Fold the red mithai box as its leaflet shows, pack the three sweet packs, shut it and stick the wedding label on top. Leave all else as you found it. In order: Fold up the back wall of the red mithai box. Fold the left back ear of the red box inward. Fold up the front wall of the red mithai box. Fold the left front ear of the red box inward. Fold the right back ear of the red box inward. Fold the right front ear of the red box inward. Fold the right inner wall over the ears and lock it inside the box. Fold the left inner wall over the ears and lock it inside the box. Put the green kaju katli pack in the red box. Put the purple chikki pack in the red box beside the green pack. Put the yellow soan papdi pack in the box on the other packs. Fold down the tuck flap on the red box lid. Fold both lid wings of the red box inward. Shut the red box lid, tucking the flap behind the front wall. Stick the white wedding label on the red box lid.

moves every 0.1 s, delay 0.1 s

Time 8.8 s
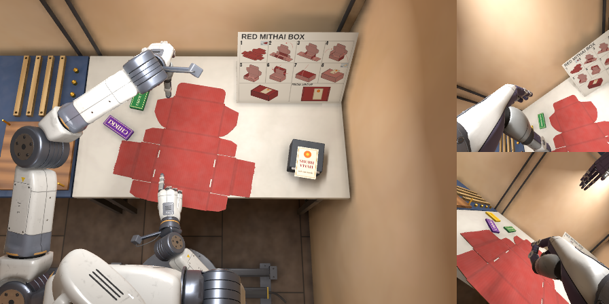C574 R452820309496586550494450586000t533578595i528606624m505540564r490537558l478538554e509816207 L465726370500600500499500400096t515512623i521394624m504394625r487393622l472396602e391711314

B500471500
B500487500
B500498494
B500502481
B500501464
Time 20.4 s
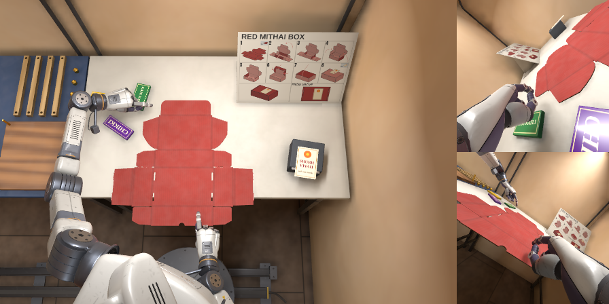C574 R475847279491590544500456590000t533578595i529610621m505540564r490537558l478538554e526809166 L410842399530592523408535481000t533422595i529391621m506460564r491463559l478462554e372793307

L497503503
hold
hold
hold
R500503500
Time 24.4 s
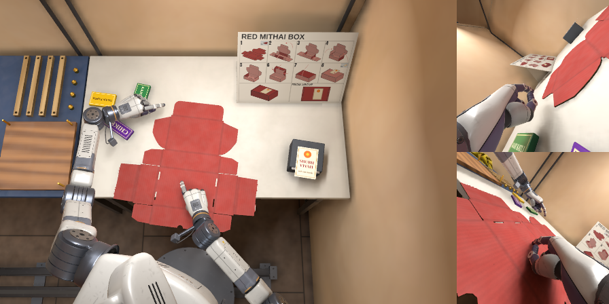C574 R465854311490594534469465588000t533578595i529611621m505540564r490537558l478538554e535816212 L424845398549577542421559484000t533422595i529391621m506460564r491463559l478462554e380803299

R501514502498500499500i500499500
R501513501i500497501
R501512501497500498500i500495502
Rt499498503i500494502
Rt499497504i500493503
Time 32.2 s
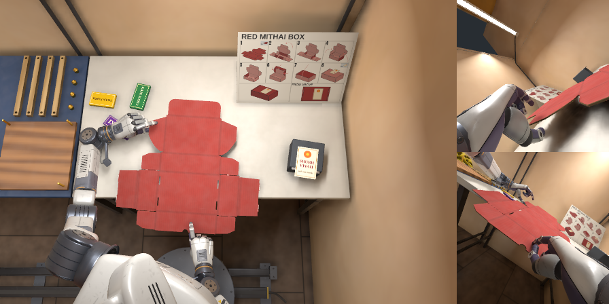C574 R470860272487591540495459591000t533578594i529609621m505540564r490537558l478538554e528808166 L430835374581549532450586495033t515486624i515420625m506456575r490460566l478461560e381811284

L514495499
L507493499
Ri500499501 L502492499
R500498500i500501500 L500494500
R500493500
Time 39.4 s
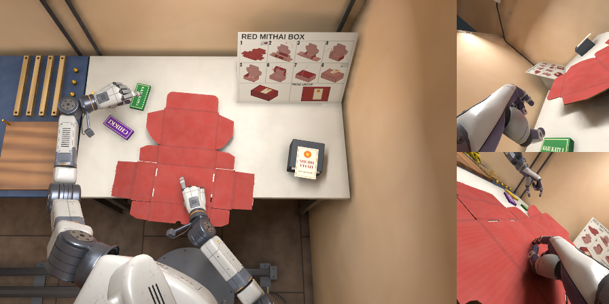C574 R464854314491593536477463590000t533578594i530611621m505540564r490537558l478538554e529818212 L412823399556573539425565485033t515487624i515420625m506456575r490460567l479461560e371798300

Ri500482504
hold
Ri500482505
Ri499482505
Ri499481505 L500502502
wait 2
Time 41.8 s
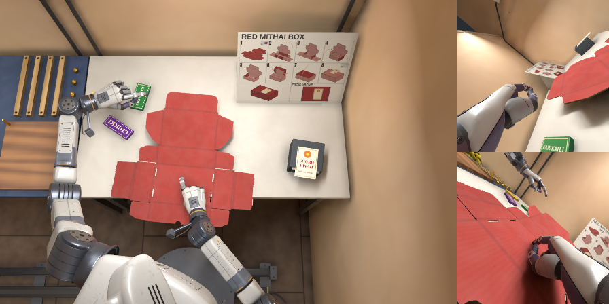C574 R464854314491593536477463590000t533578595i529611621m505540564r490537558l478538554e529818212 L412823399556573539425565486000t533420594i529388621m506460570r490463564l478463561e371798300

Ri498480504 Lm500499495r500499495l500500496
L501504502l500500498
L505514503499499501500l500499499e502501501
Rt499500500i497479505 L509526505499498502500
L513539507499497503500
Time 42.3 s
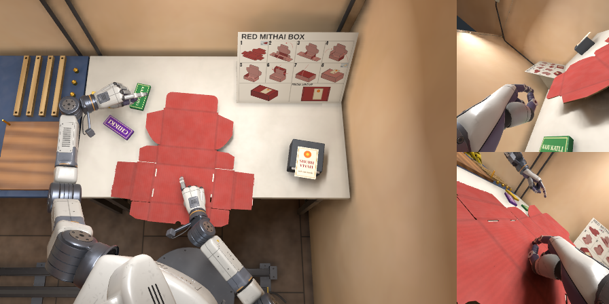C574 R464854314491593536477463590000t533578595i529610621m505540564r490537558l478538554e529818212 L413826399555574539425564485000t533422595i529390621m506460564r490462559l478463555e372798301

L517547508499497504500
L521549507499497504500
L524542506500498502500
Ri498479505 L529529504501500499500
Ri498478505 L533515502501502496500
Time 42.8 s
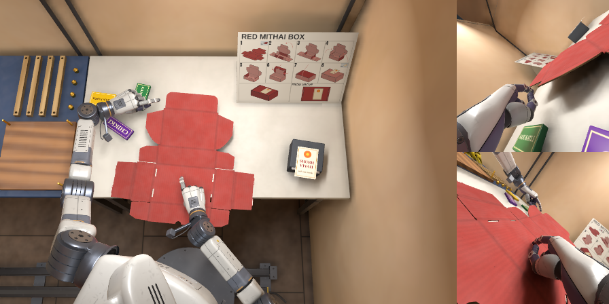C574 R463854314491593536476463590000t532578594i528610621m505540564r490537558l478538554e529818212 L421845402550577541423560481000t533422595i529390621m506460564r490462559l478462555e381800304

L531501499500504494500
Ri498478506 L525489497499506494500
L515476496497508494500
Rt501500501 L508466493496510495500
L503460489494512496500
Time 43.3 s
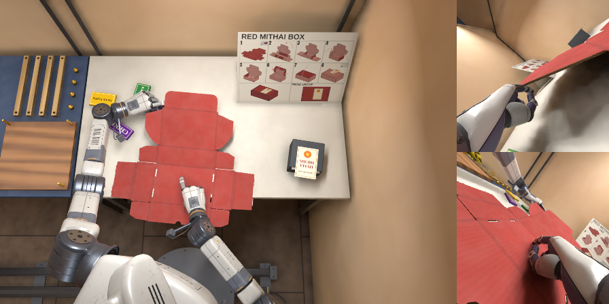C574 R464854314491593536476463590000t532578594i528610621m505540564r490537558l478538554e529818212 L434844401559572536427567486000t533422595i529391622m506460564r490462559l478462555e389800308

Rt501500500 L501458486492515498500e483489505
Rt500500499i499479505 L501458483490517500500
L500458481489518502500i500499500
L499463478489518503500
L498468477489517505500
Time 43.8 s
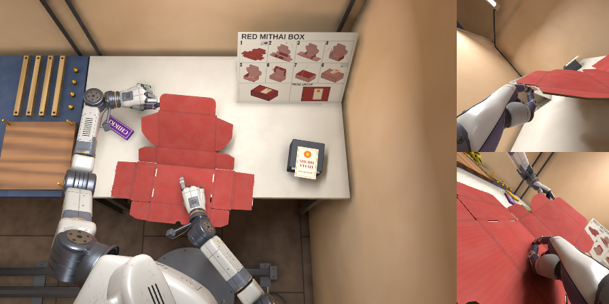C574 R464854314491593536477463590000t533578594i529610622m505540564r490537558l478538554e529818212 L435822391566574508426567496000t533422595i529390622m506460564r490462559l478462555e380794311

L497473476489517506500i500499499
L497476476489517507500i501498499
L497484475489517508500i501499499
L496495475490516508500
L494513473492516507500
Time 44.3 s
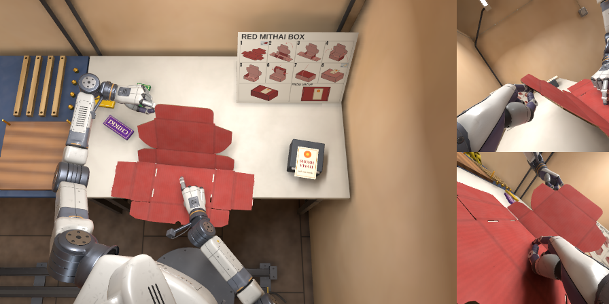C574 R464854314491593536477462590000t533578594i529610622m505540564r490537558l478538554e529818212 L433811379557580480420559506000t533422595i529389621m506460564r490462559l478462555e378789314

L494529472494514506500
Ri498480504 L495541473497512506500
L496544474499509505500
L500543474501506503500
L503538472503503500500e490516478
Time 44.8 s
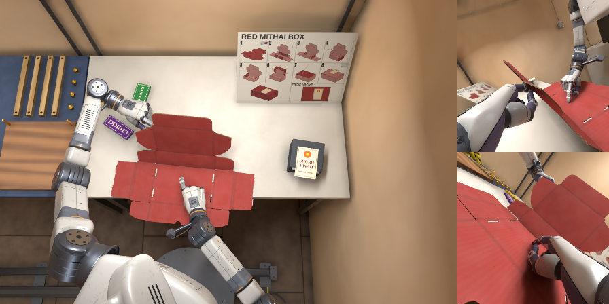C574 R464854314491593536477463590000t533578594i529610621m505540564r490537558l478538554e529818212 L430825364541583462416551520000t533422595i528389621m506460564r490462559l478462555e378792311

L506534471505501499500i501501501
L506530470506499499500i502501501
Ri498479505 L507526470505498499500
L506523470504498499500
L504519473i503501500
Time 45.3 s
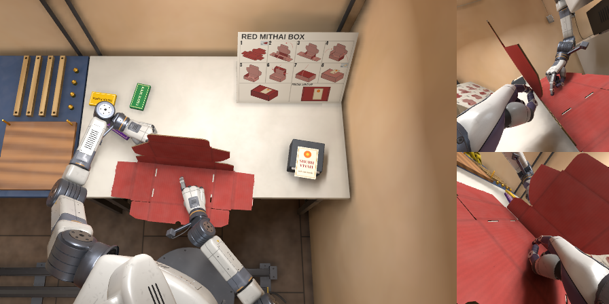C574 R464854314491593536477463590000t533578594i529610621m505540564r490537558l478538554e529818212 L432839351542585468417550523000t533422595i527389621m506460564r490462559l478462555e372799300

L503517476i503503501
L503516481
L503514484i498507502
L501510489i498507502
Ri498479506 L500507492
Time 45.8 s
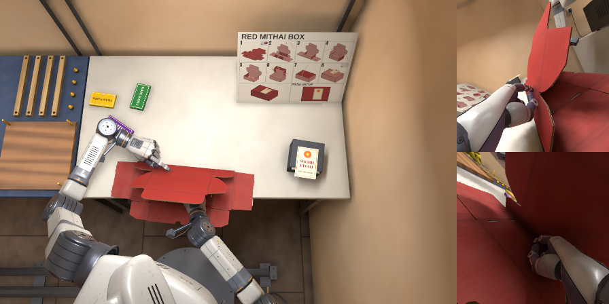C574 R464854314491593536477463590000t533578594i529610621m505540564r490537558l478538554e529818212 L434846339543585469417551523000t533422595i530389621m506460564r490462559l478462555e368803289

L500505496i499505502
Ri498479506
hold
Ri498480505 Lt499500500i501506502
Ri499481505
Ri498480505 L497503503
L492501508
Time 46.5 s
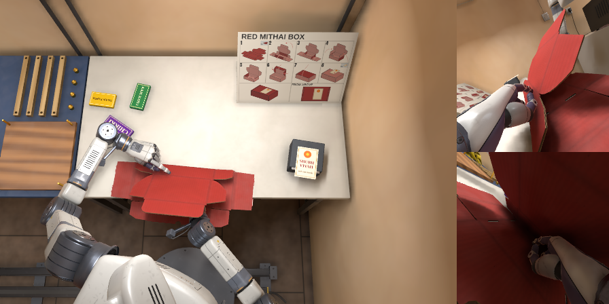C574 R464854314491593536477462590000t533578594i529610622m505540564r490537558l478538554e529818212 L434847338544584469417551523000t532422595i528389621m506460564r490462559l478462555e368803288

L485499515500500502500i501506503
Ri499480504 L478497522499500501500i501507503
L474498524498498501500i501505502
Ri499481504 L471502522499496501500
L469506518499495501500i501503501
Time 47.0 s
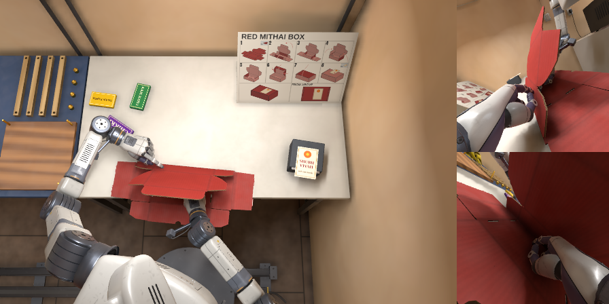C574 R464854314491593536477463590000t533578594i529610621m505540564r490537558l478538554e529818212 L426846344543584468416551521000t532422595i529393623m506460564r490462559l478462555e368801293

L467508517500493500500
L467509512500492500500
L469508506500492500500i501499499
Ri498481505 L474506494500493501500i501497499
L482501483499494501500i501497498
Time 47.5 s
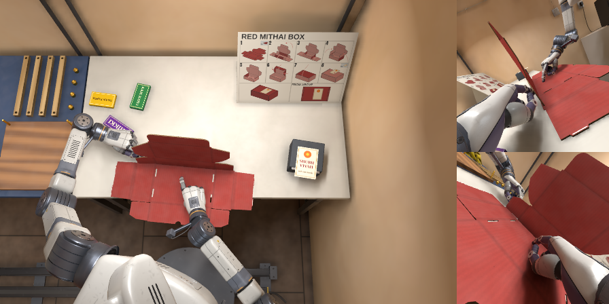C574 R464854314491593536477463590000t533578594i529610621m505540564r490537558l478538554e529818212 L411849351546584473414551511000t532422595i529396623m506460564r490462559l478462555e365798295

L494497475498496500500i500498499
L506494473497497500500i501497499e482501471
L517494476495497500500i501498499e487502474
L524493479492494500500i501497499e492503476
L528495484492490499500i501497499
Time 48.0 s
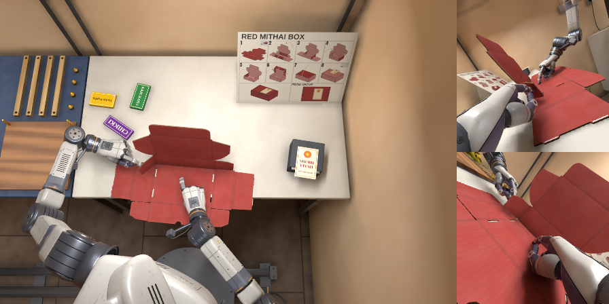C574 R464854314491593536477463590000t533578594i529610621m505540564r490537558l478538554e529818212 L409848340547584473413550502000t532422595i529392622m506460564r490462559l478462555e356798281

L529497489494485499500i501497499
L529500494497482499500i501497499
L528501499499480499500i501497499
L526505504500479500500
L525509507500479500500
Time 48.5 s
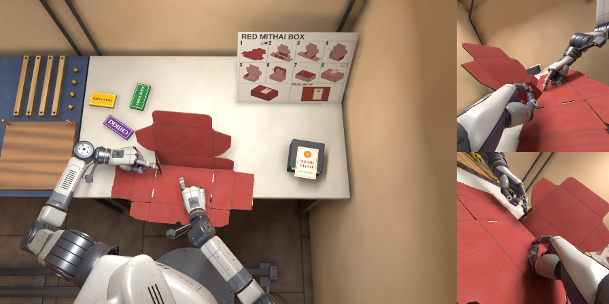C574 R464854314491593536477463590000t533578594i529610621m505540564r490537558l478538554e529818212 L424846335555581481417550474000t532422595i530390621m506460564r490462559l478462555e357803265

L520511509500481500500
Ri498480506 L515511508500485500500i499500500
L509508507501490500500
hold
Ri498481505 L498498498
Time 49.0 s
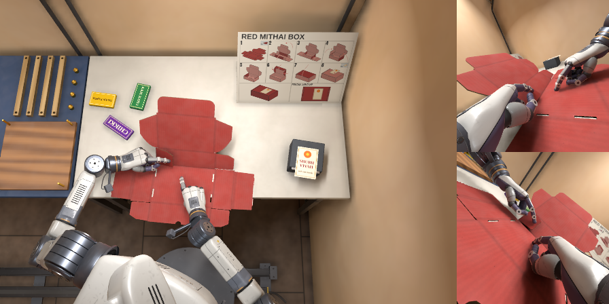C574 R464854314491593536477463590000t533578594i529610622m505540564r490537558l478538554e529818212 L432850339558581495426550455000t532422595i530389621m506460564r490462559l478462555e361807258

L491490492i499501500
L484481484499499500500
L478472478500498500500
L477471477500497499500
L480474480500496499500
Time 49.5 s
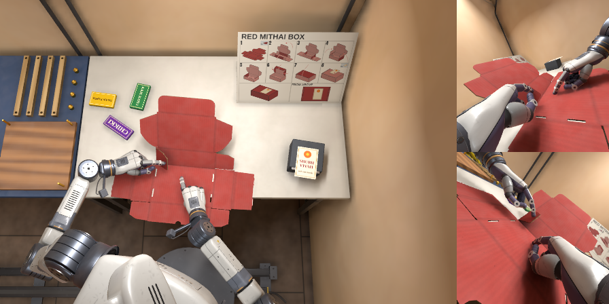C574 R464854314491593536477463590000t533578594i529610622m505540564r490537558l478538554e529818212 L427843333558581497427550454000t532422595i528390621m506460564r490462559l478462555e356803251

L488484488500497499500e490489479
Ri498481504 L495493495500498499500e495494490
hold
Ri498480504
hold
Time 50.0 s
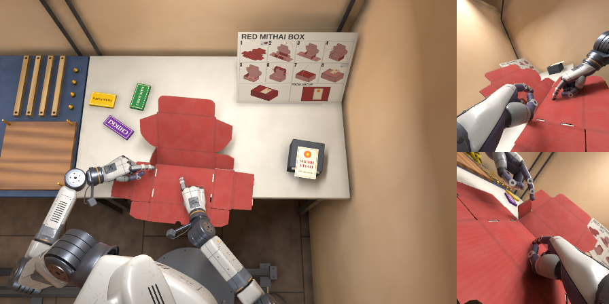C574 R464854314491593536477463590000t533578594i529611621m505540564r490537558l478538554e529818212 L421836328559580500430552451000t532422595i528390621m506460564r490462559l478462555e352799242

Ri498480505
Rt499500501i498479505
hold
R502509498e501496504 L500497501e500496500
R502502498e501488504 L500490501e500489500
R503492498i498479505e501480504 L500481501e499480500
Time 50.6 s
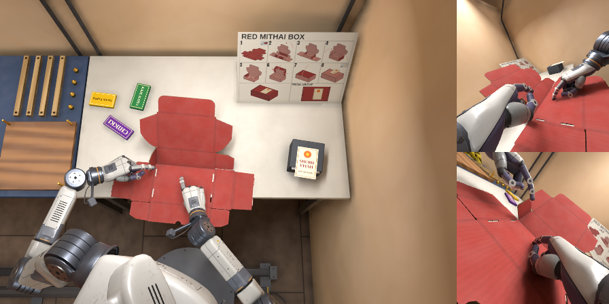C574 R464854314491593536477463590000t532578595i529610621m505540564r490537558l478538554e529818212 L421835328560580500430552451000t532422595i528390621m506460564r490462559l478462555e352798242

R502482498t501500500e501476503 L500474501e499475501
R502475498i498484503e501475503 L500470500e498474500
R500473499i499496501e501475503 L500472500e499475500
R500475500i501514497e500476501 L500476500e500476500
R500478500i502516496e500476500 L500478500e501477500
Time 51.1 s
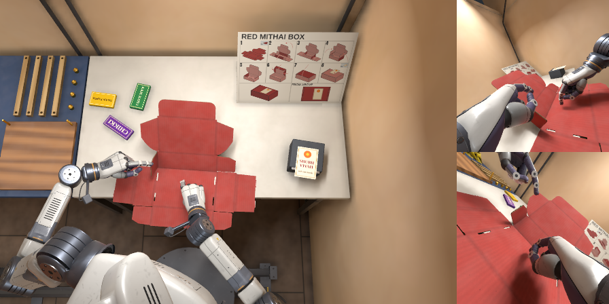C574 R464845314493594532476467591000t533578595i526588626m505540564r490537558l478538554e529807214 L421823328559580500430552451000t532422595i528390621m506460564r490462559l478462555e351787242

R500479500i502516496e499476500 L500479500e501477500
R500483500i501509498e499477499 L500484500e503479500
Re499485499 L500492500
Ri500502499
hold
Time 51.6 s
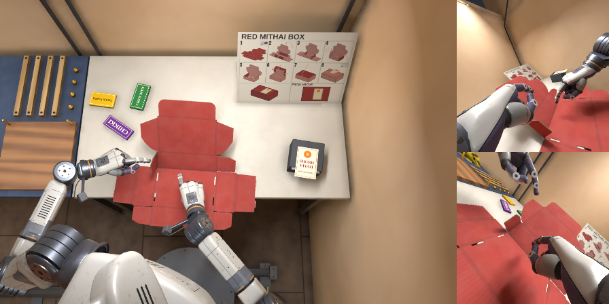C574 R464836314493595532476467591000t533578595i529609622m505540564r490537558l478538554e529797213 L421815328559580500430552451000t532422595i528390621m506460564r490462559l478462555e352777242

hold
Ri500501500
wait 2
R502500500 L502500500500501500500 B500500502
R503500500500501500500 L504500501 B500500504
R505500499 L505500501500502500500 B500500506
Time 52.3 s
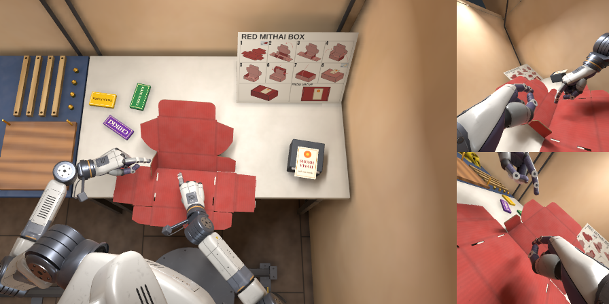C574 R464836313493595532476467591000t533578595i529610621m505540564r490537558l478538554e529797214 L421815328559580500430552451000t532422595i528390621m506460564r490462559l478462555e352777242

R506500499500502500500 L507500502 B500500508
R507500499500502500500 L508500502500502500500 B500500510
R508500499500503500500 L510500503500502500500 B500500512
R510500498500503500500 L511500503500503500500 B500500514
R511500498500503500500 L513500504500503500500 B500500516
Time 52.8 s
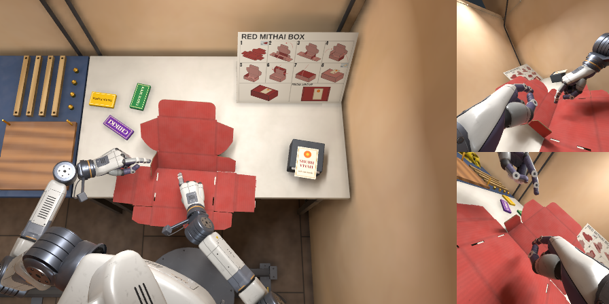C574 R464836314493595532476467591000t533578595i529610621m505540564r490537558l478538554e530797214 L421815328559580500430552451000t532422595i528390621m506460564r490462559l478462555e351778242

R512500498500504500500 L514500504500504500500 B500500517
R513500498500504500500 L516500504500504500500 B500500518
R515500498500504500500 L517500505500504500500 B500500520
R516500498500504500500 L518500505500505500500 B500500521
R516500498500505500500 L519500505500505500500 B500500523
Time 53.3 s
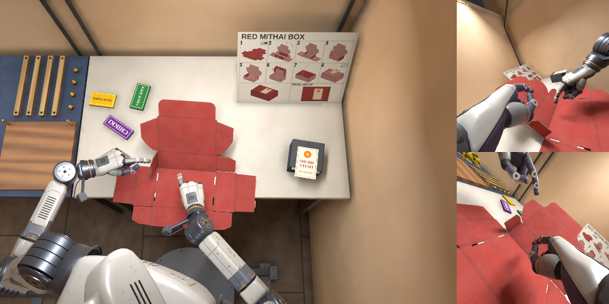C574 R464836314493595532476467591000t533578595i529610621m505540564r490537558l478538554e532796216 L421815328559580500430552451000t532422595i528390621m506460564r490462559l478462555e351781242

R516500497500505500500 L520500505500505500500 B500500524
R517500497500506500500 L520500505500505500500 B500500524
R518500497500506500500 L520500505500505500500 B500500524
R518500497500505500500e507498492 L521500506500505500500 B500500525
R519500498500505500500e509498492 L522500506500505500500 B500500526
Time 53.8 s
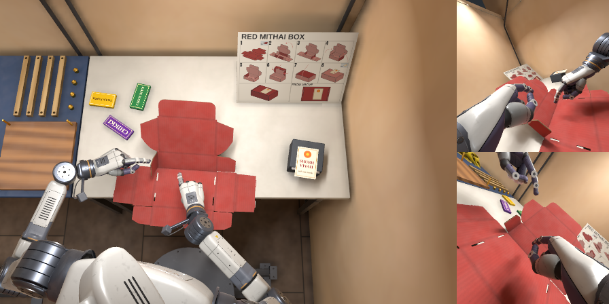C574 R464836313493595532476467592000t533578595i529610621m505540564r490537558l478538554e533796217 L421815328559580499430551451000t532422595i528390621m506460564r490462559l478462555e351783241

R519500497500505500500e508498492 L522499506500506500500 B500500525
R518500497500506500500 L521500506500506500500 B500500525
R518500497500506500500 L521500506500505500500 B500500525
R517500498500505500500 L520500505500505500500 B500500524
R517500497500505500500 L520500505500505500500 B500500523
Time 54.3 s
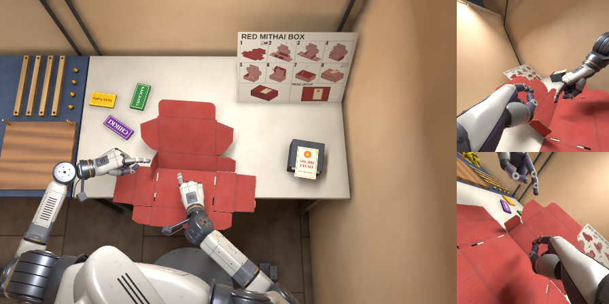C574 R464836314493595532476467591000t533578595i529610621m505540564r490537558l478538554e536795220 L421815328559581499430551451000t532422595i528390621m506460564r490462559l478462555e352786241

R517500497500505500500 L519500505500505500500 B500500523
R516500497500505500500 L519500505500504500500 B500500522
R515500498500504500500 L518499505500504500500 B500500521
R514500498500504499500 L516500504500504500500 B500500520
R513500498500504499500 L515500504500504500500 B500500519
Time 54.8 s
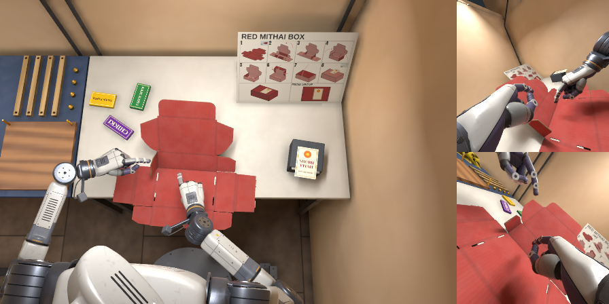C574 R464836314493595532476467591000t533578595i529610621m505540564r490537558l478538554e538794223 L421815328559581500430551450000t532422595i528390621m506460564r490462559l478462555e353788240

R512500498500504500500 L514500504500504500500 B500500517
R511500499500503500500 L513500504500503500500 B500500515
R510500499500503500500e506497497 L511500504500503500500 B500500513
R508500499 L509500502 B500500511
R507500499500502500500 L508500502500502500500 B500500509
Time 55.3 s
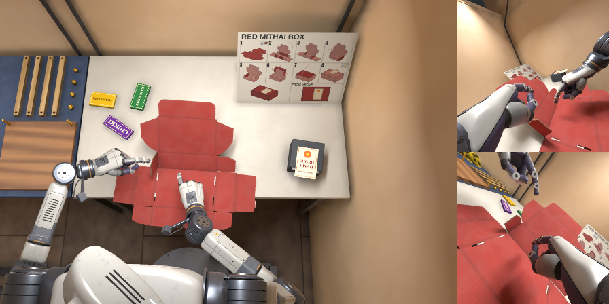C574 R464836314493595532476468591000t533578595i529610621m505540564r490537558l478538554e539793225 L421815328559581500430551450000t532422595i528390621m506460564r490462559l478462555e354789240

R505500499 L506500502 B500500507
R504500499500501500500 L505500501500502500500 B500500505
L503500500 B500500503
hold
hold
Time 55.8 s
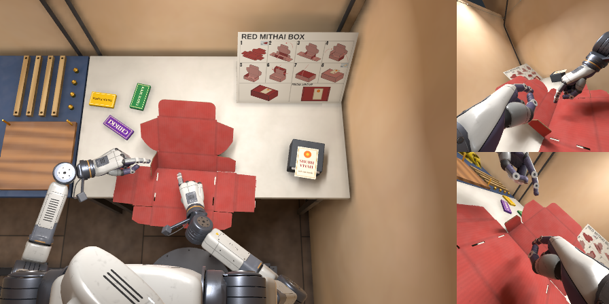C574 R464836314493595532475468591000t533578595i529610621m505540564r490537558l478538554e541792226 L421815328559581499430551451000t532422595i528390621m506460564r490462559l478462555e355789240

L500501498
R501500501497499499500 L498504490500499499500
R501500502494497499500 L495509479500497498500
R502499503490495498500 L492515466501495496500
R503499503487494497500 L491519457501493495500
R503499504485493496500 L490521451501492494500
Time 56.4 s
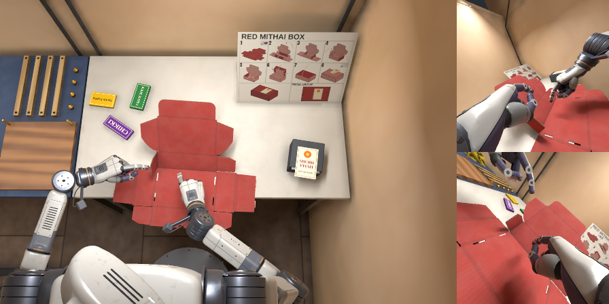C574 R464836314494597525472474592000t533578595i529610621m505540564r490537558l478538554e542792230 L419818321561579502433553449000t532422595i528390621m506460564r490462559l478462555e355789231

R503500505484493496500 L490521450501492494500
R503500506484493496500 L490521451501492495500
R503499507484493496500 L491522451501493495500
R502499507484493496500 L495525453500493495500
R502500507484493496500 L499529455500493494500
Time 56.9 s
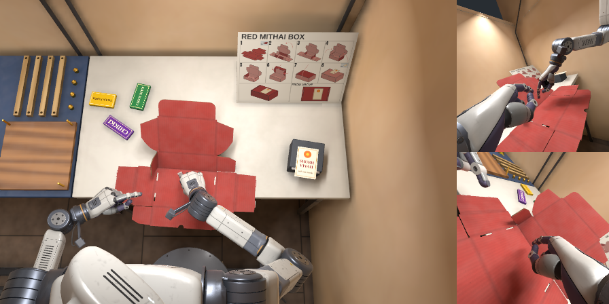C574 R466836315498600500460500592000t533578595i529610621m505540564r490537558l478538554e546789246 L415827298567573512445560442000t532422595i528390621m506460564r490462559l478462555e360786203

R502501507484493496500 L505534459500494495500
R502501508484493496500 L510537462501494495500
R501501509484493496500 L514539465501494496500
R500501510485493497500 L516540469501494495500e520501492
R501502510485493496500 L520542477502493495500e510504503
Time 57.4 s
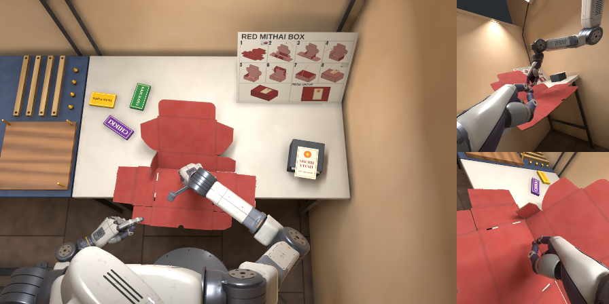C574 R467837318507596474451526583000t533578595i529610621m505540564r490537558l478538554e543786261 L417843278572567520457565437000t532422595i528390621m506460564r490462559l478462555e375784189

R500502510485493497500 L523542487503491495500e508509512
R500502508487494497500 L523537494503491496500e517512515
R500501506491496498500 L519528497502493497500e521512514
R501501503 L511515499502496498500e515508509
R500500501498499499500
